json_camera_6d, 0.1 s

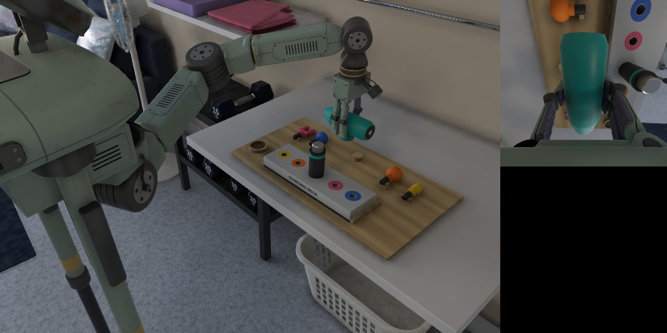R 260 -110 1131, 5 80 60, -77 41 -48, 50. Base. Camera 738, -5 -81 -59
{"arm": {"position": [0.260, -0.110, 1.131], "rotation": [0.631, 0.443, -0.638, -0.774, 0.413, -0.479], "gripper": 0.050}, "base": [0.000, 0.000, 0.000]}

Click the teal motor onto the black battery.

{"arm": {"position": [0.224, -0.116, 1.093], "rotation": [0.630, 0.441, -0.639, -0.775, 0.406, -0.484], "gripper": 0.041}, "base": [0.000, 0.000, 0.000]}
